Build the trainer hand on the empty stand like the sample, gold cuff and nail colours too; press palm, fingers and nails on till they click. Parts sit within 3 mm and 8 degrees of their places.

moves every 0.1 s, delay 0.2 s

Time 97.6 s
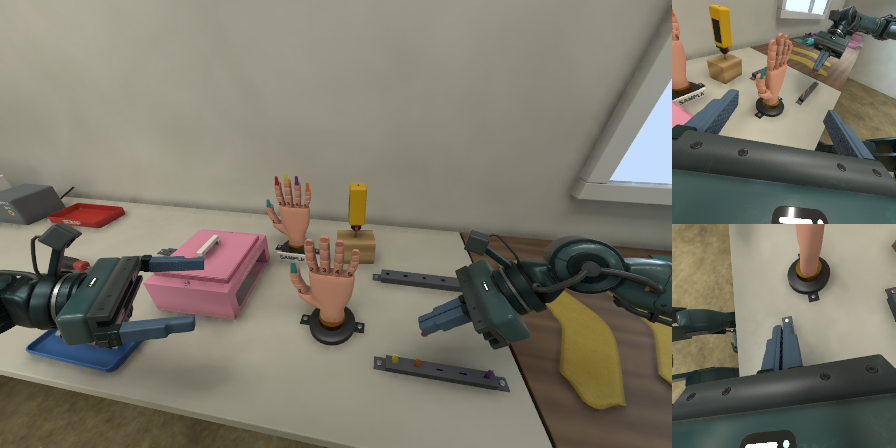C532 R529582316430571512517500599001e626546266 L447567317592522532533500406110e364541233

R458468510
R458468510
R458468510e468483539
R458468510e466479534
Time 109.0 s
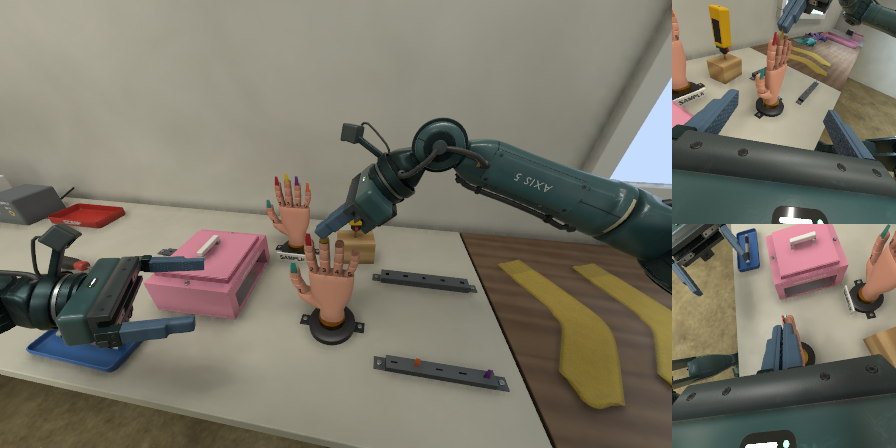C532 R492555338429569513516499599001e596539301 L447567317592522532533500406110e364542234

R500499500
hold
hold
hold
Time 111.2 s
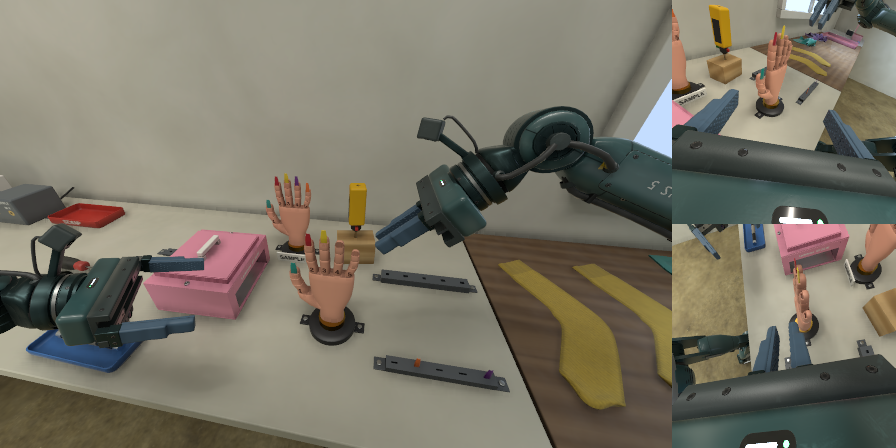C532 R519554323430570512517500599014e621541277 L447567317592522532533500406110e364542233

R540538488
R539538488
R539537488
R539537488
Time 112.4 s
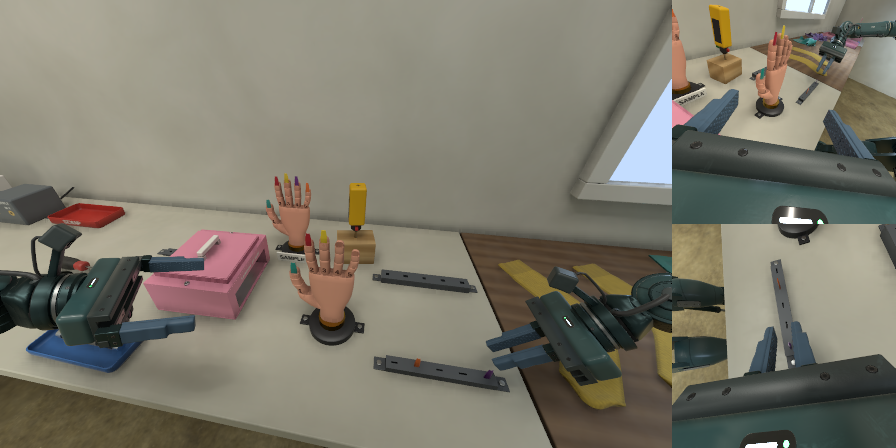C532 R563599309430570512517500599020e634541238 L447567317592522532533500406110e364542233

hold
hold
hold
hold
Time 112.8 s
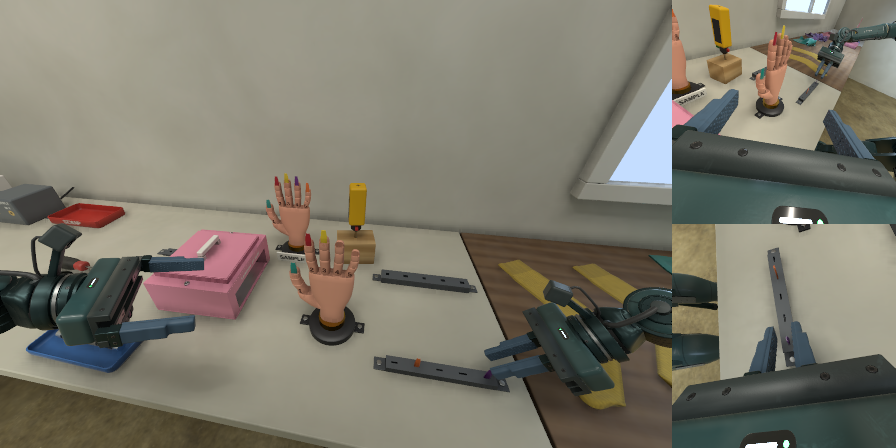C532 R563602309430571512517500599020e634541238 L447567317592522532533500406110e364542233

R500499501
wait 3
R500506499
R500512499
R500514499
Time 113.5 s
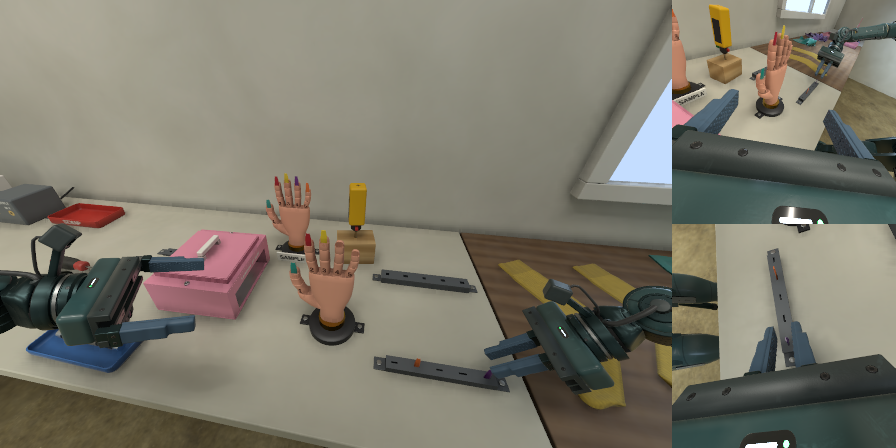C532 R563602309430571512517500599020e634542238 L447567317592522532533500406110e364542233

R500513500
R500508500
hold
hold
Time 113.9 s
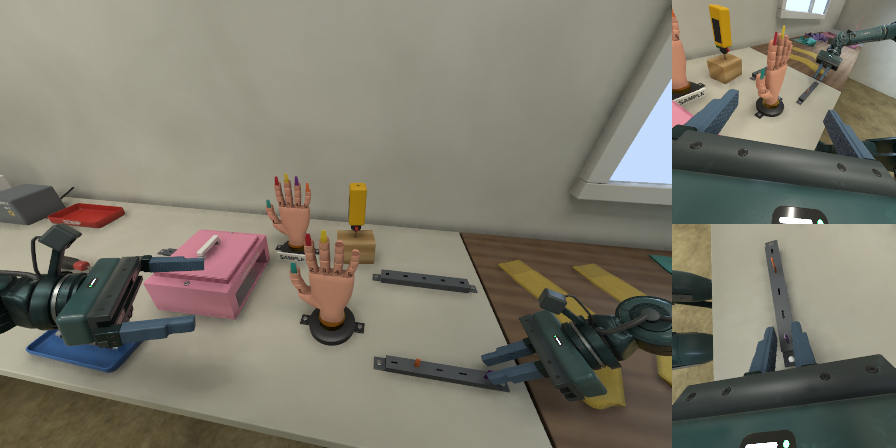C532 R563608309430570512517500599020e633543240 L447567317592522532533500406110e364542233

R500500500500500500480
hold
hold
hold
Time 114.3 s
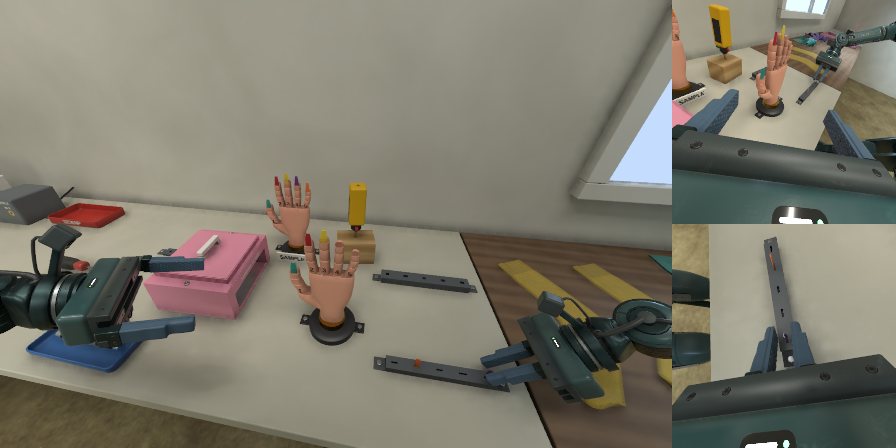C532 R563608309430570512517500599009e633543240 L447567317592522532533500406110e364542233

hold
hold
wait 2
R500490500
R499477500
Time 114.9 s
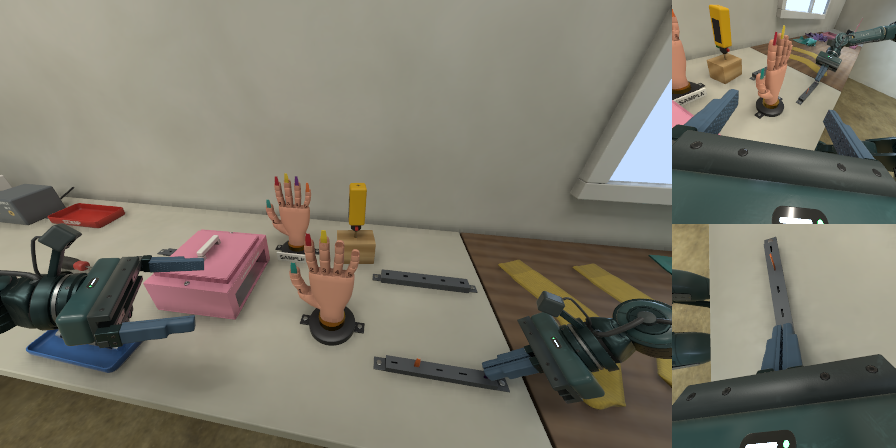C532 R563608309430570512517500599001e633543240 L447567317592522532533500406110e364542233

R495462501
R488454503
R475456506
R463463508
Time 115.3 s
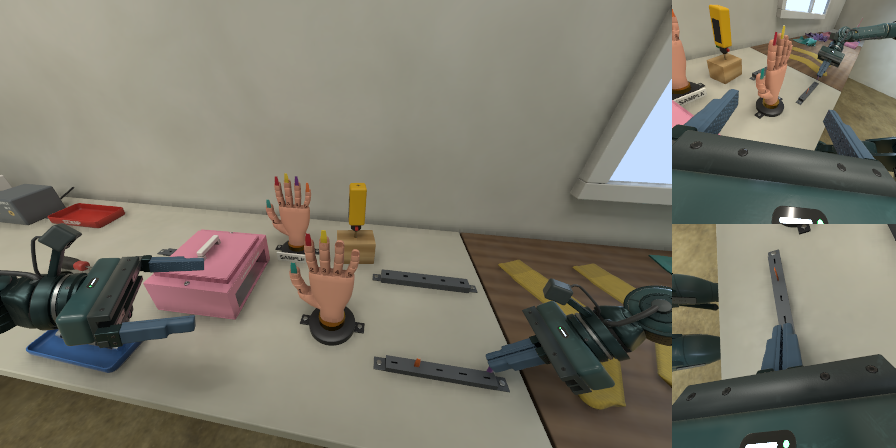C532 R562597309430571512517500599001e634540238 L447567317592522532533500406110e364542233

R456467510
R454468510e494509540
R453468510e490504545
R454468510e486503547
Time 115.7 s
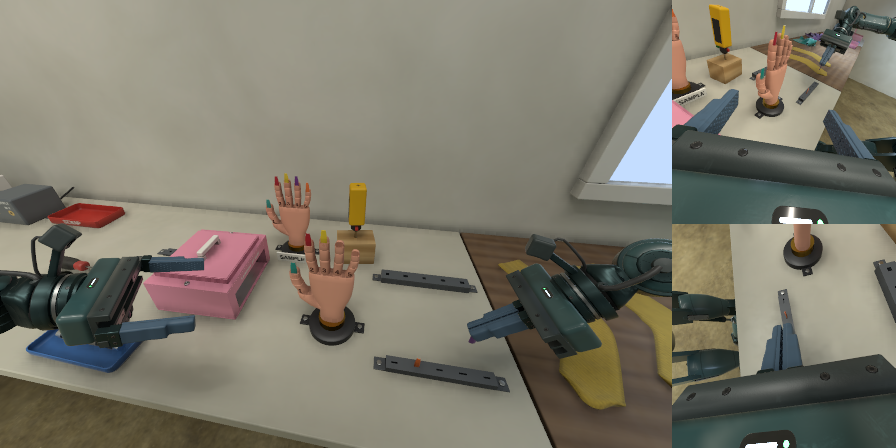C532 R547581313430571512517500599001e632544250 L447567317592522532533500406110e364542233

R455468510e483501548
R455468510
R454468510
R454468510
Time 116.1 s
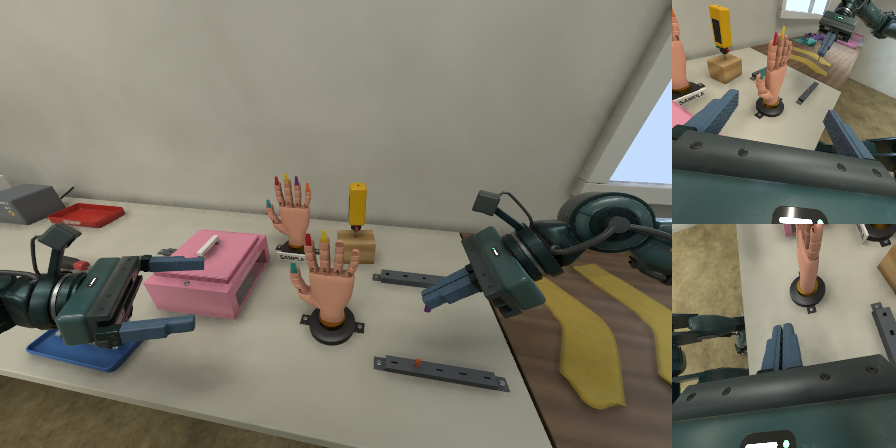C532 R528567317430571512517500599001e625544270 L447567317592522532533500406110e364542233

R454469511
R456471515
R463483526
R471497535
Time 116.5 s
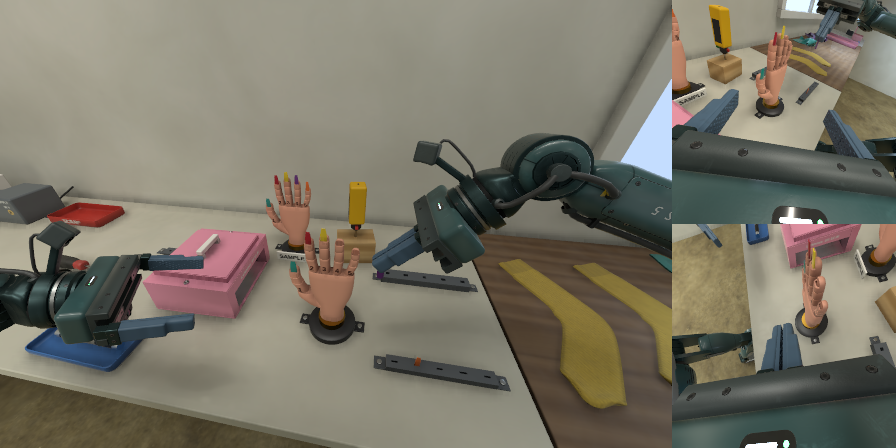C532 R508554321430571512517500599001e611538289 L447567317592522532533500406110e364541233

R484505532
R494506522
R500504512
R500502505
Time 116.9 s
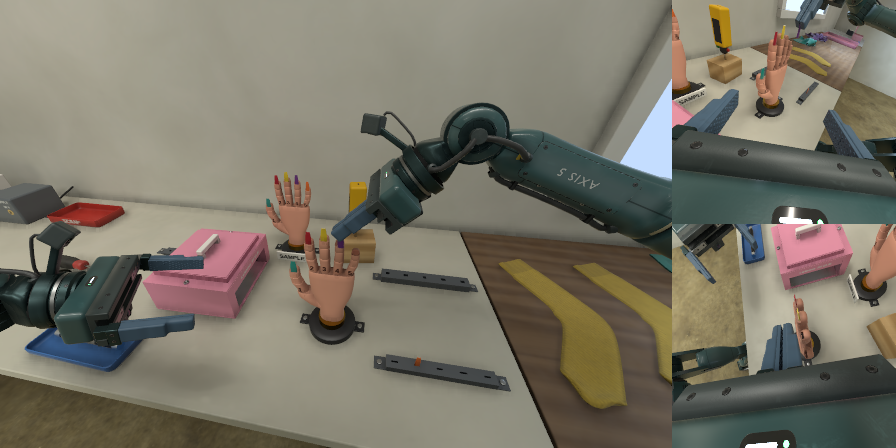C532 R498552333430571512517500599001e601538297 L448567317592522532533500406110e364541233

R500501502
hold
hold
hold
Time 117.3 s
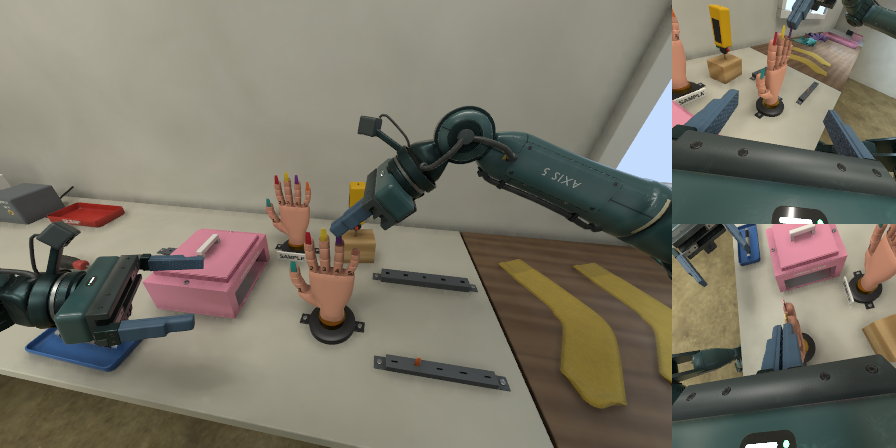C532 R498553335430570512517500599001e600539298 L447567317592522532533500406110e364541233

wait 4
R501501502
R501502503
R501504503500500499500
R500506501
R500507500
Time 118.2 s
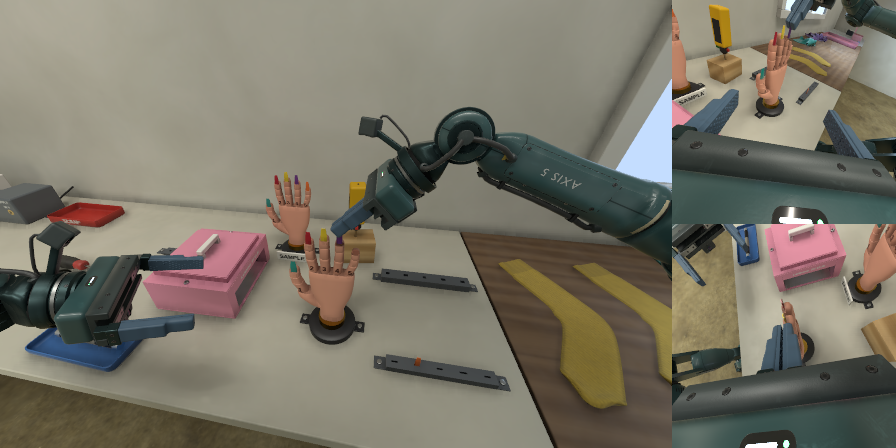C532 R498553336430570512517500599001e600539298 L447567317592522532533500406110e364541233

R500508500
R500510500
R501512500
R500513500
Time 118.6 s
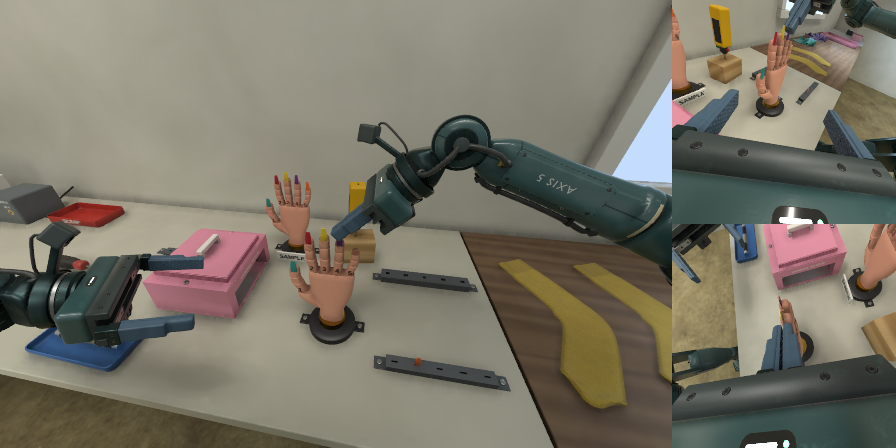C532 R498556336430571512517500599001e601540298 L447567317592522532533500406110e364541233

hold
hold
R500506500e499497501
R500501500
